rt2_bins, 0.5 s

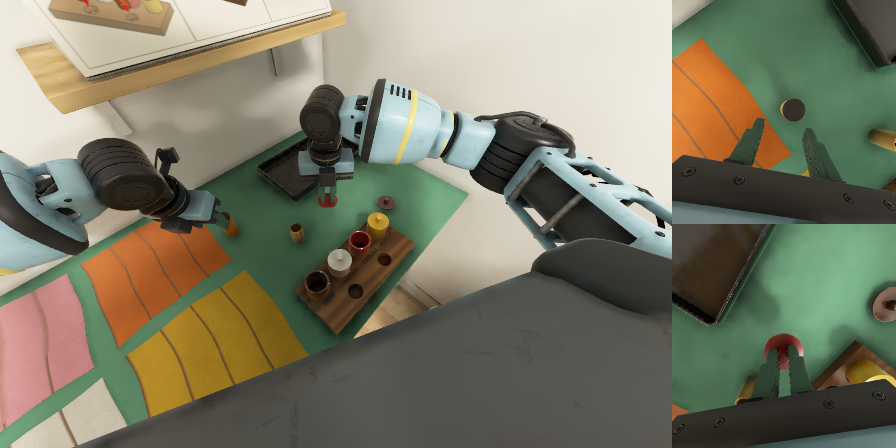R 561 -126 70, 1 0 -100, -23 -97 0, 13. L 559 142 81, 29 -12 -95, -37 -93 0, 49. Base. Head -19 54. Camera 197 -23 480, 55 -19 -81, -32 -95 0

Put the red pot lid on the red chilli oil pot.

0 60 111 147 128 128 128 235 128 128 128 128 128 128 142 128 128 128 128 128
